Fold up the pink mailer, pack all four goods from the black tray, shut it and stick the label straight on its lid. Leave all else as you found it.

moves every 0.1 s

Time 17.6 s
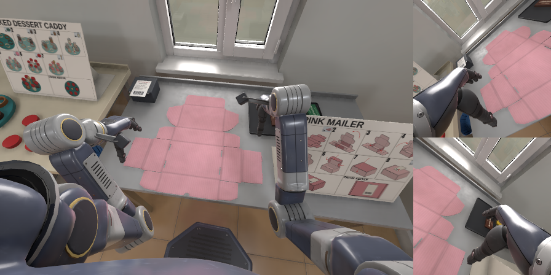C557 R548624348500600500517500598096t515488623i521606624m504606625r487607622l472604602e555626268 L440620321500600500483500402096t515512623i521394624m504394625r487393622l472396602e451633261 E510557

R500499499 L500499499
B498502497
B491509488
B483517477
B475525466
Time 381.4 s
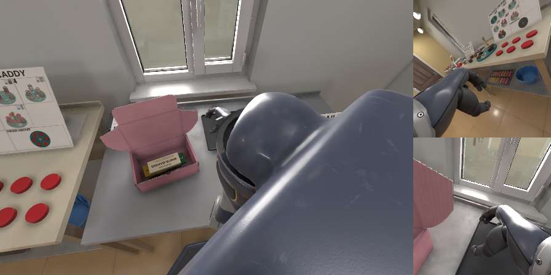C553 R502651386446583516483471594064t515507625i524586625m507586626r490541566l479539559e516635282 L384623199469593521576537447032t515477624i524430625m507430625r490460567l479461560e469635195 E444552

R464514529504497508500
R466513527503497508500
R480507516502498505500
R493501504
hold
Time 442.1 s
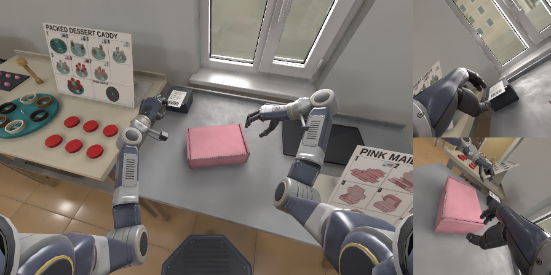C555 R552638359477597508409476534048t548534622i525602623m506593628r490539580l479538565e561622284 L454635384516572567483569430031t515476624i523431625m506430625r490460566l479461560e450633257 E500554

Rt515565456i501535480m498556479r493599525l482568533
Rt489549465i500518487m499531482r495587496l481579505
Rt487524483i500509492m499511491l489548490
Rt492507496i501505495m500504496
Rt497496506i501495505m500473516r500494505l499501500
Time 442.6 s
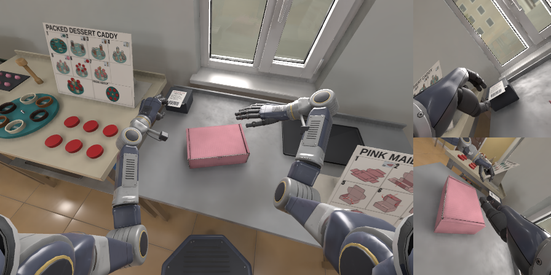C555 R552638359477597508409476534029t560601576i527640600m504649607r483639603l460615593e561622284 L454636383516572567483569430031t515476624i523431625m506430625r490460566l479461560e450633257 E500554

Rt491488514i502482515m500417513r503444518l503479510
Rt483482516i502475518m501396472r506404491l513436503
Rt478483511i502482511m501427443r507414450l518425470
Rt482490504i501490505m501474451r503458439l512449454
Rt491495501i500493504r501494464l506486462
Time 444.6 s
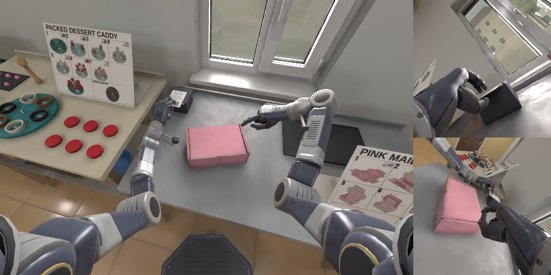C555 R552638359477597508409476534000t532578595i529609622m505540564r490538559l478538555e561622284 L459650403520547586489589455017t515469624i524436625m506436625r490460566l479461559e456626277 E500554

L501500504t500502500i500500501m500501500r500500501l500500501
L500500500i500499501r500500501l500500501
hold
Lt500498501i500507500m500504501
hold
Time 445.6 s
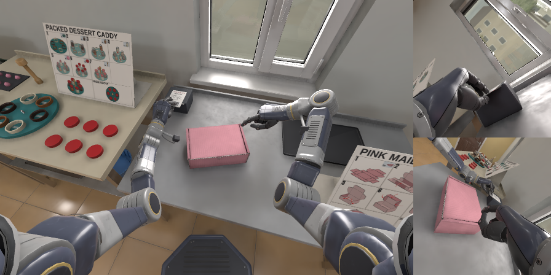C555 R551638359477597508409476534000t532578595i529609622m505540564r490538559l478538555e561622284 L459650404520547586489588455002t515464625i524447626m506446626r490460566l479461560e456625278 E500554

Lt500493498i499504498m500502499r500500499l500500499
Lt501488495i498507497m499504497r500500497l500500497
Lt501486495i497508497m499506497l501500497
Li497509496r500500497
Li498510496r500500497l501499497
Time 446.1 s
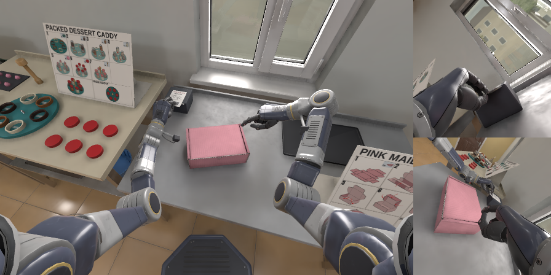C555 R551638359477597508409476534000t532578595i529609622m505540564r490538559l478538555e561622284 L459649405520547586489588455000t515460624i523447626m506447624r490460563l479461557e456625278 E500554

hold
Lr500500497l500500498
Lr500500497l500500498
Ll500500498
hold
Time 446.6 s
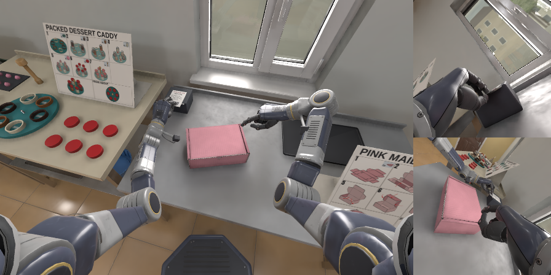C555 R551638359477597508409476534000t532578595i529609622m505540564r490538559l478538555e561622284 L459649405520546586489589455000t515460624i525448625m506447624r490460559l479460553e456625278 E500554

L499497497r500499498l500499498
L499489495
L499483493498500500500
L498479491496500501500m500505498r499499499l500499499
L498479492494500501500
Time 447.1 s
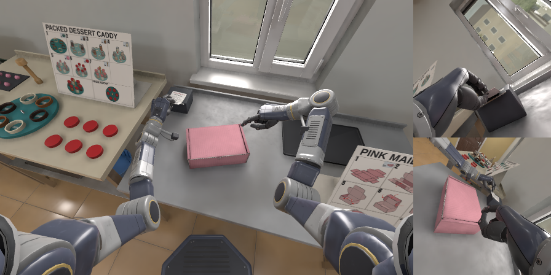C555 R551638359477597508409476534000t532578595i529609622m505540564r490538559l478538555e561622284 L459643402520550584488587452000t515460623i524450625m506448624r490459557l478459551e455628273 E500554

L498480493494500501500
L499481494493500502500r500498499
L499481495493500502500
L499480495493500501500e481501499
L499479495493500501500e484499502
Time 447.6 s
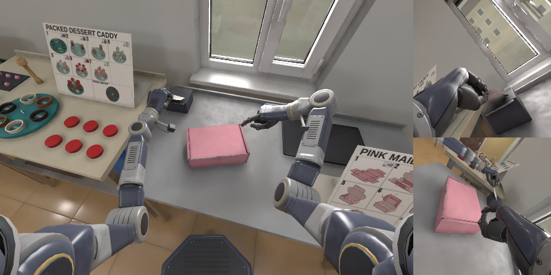C555 R551638359477597508409476534000t532578595i529609622m505540564r490538559l478538555e561622284 L458633399518561577486579440000t515460623i524450625m506448625r490457556l478458550e447630268 E500554

L499478495492500501500e494498505
L500476495491500502500
L499475495490500502500
L497480496491500502500
L497490497
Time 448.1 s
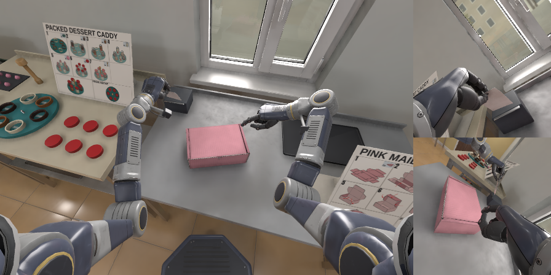C555 R551638359477597508409476534000t532578595i529609622m505540564r490538559l478538555e561622284 L457622397516573566483568429000t515460623i524450625m506448625r490457555l478458550e447628272 E500554

hold
L500500499
hold
L507499493500498500500
L521499481500496500500
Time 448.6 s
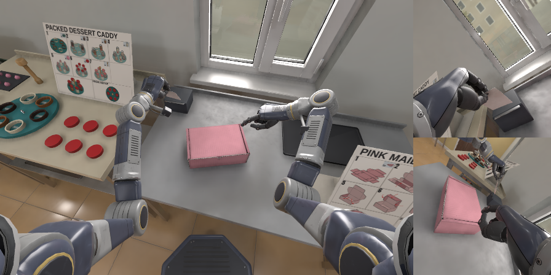C555 R552638359477597508409476534000t532578595i529609622m505540564r490538559l478538555e561622284 L458621395515574565484567428000t515460623i524450625m506448625r490457555l478458550e448629271 E500554

L532499472500494500500
L535498469500493500500
L535498469500493500500
L533499470500494500500
L533500470500494500500
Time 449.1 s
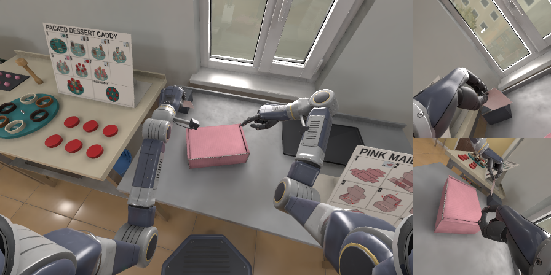C555 R551638359477597508409476534000t532578595i529609622m505540564r490538559l478538555e560622284 L477621380507574567492567426000t515460623i524450625m506448625r490457555l478458550e456633257 E500554

L533499470500493500500
L534498470500493500500
L533499470500493500500
L533499470500493500500t502490497m500506497
L533498470500493500500
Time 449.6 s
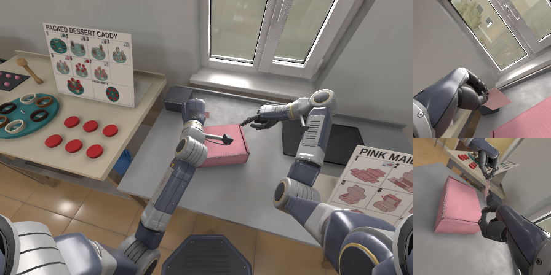C555 R551638359477597508409476534000t532578595i529609622m505540564r490538559l478538555e561622285 L495621363498574567502567426000t515460624i524450625m506448625r490457555l478458550e457634249 E500554

L533498470500493500500
L534499470500494500500
L527499476500495500500
L513499488
hold
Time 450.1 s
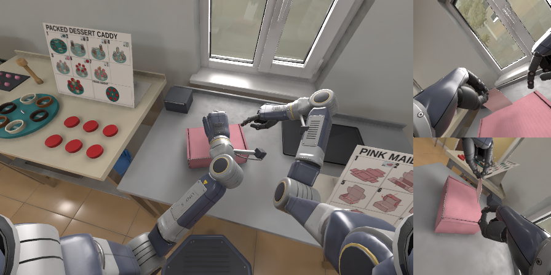C555 R551638359477597508409476534000t532578595i529609622m505540564r490538559l478538555e560622285 L510620351492574567509568427000t515460624i524450625m507448625r490457555l478458550e461633250 E500554

hold
hold
hold
L499499499
hold
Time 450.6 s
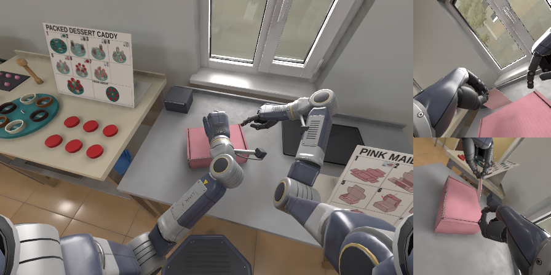C555 R551638359477597508409476534000t532578595i529609622m505540564r490538559l478538555e560622285 L510620351492574567509567427000t515460624i524450625m507448625r490457555l478458550e461633250 E500554

hold
L498507502500497499500
L498515505500495498500
L499517501501496498500
L499517494502498499500
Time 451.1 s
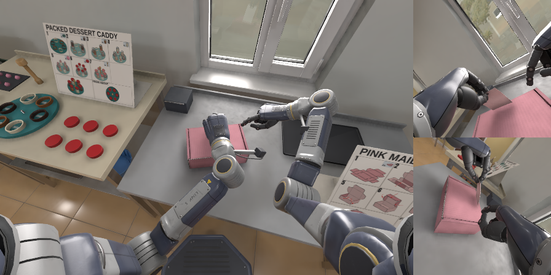C555 R551638359477597508409476534000t532578595i529609622m505540564r490538559l478538555e560622284 L510625352490574567514567428000t515460624i524450625m507448625r490457555l478458550e461633250 E500554

L500516489503499500500
L501515487503499500500
L501515486503500500500
L501516487502500500500
L500516489502500500500
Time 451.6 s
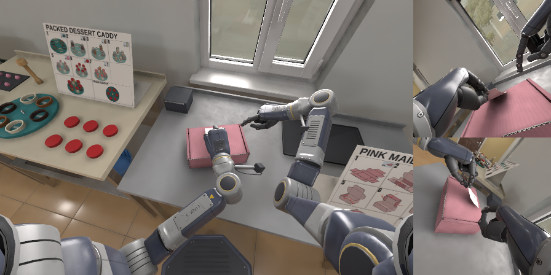C555 R551638359477597508409476534000t532578595i529609622m505540564r490538559l478538555e560622285 L510634346489570570515571431000t515460624i524450625m507448625r490457555l478458550e456634247 E500554

L500517490503500500500
L500518491503500500500
R496500499500499500500 L500517492502500501500
R480503502500496498500 L500510494
R463505505499492496500 L500502497501500500500
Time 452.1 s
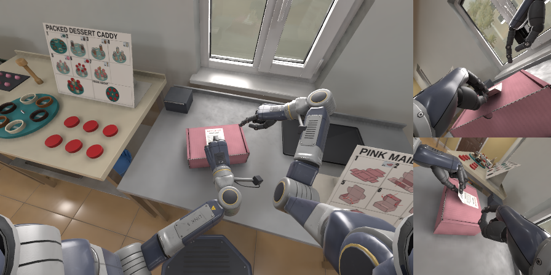C555 R548639360478597508408477531000t532578595i529609622m505540564r490538559l478538555e559622285 L511643342489567573514574434000t515460624i524450625m507448624r490457555l478458550e453635245 E500554

R455506506499490495500
R455507505499490495500
R460513504499491496500
R467517503500493497500
R481515502500496498500
